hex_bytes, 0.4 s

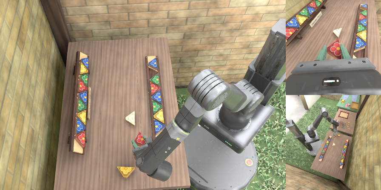R -20 1166 511, -36 54 76, 91 0 42, 43. Base. Camera 1264, 0 84 54, 100 0 0

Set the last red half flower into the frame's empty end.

73CC0F89D5238019C2B2F800800800
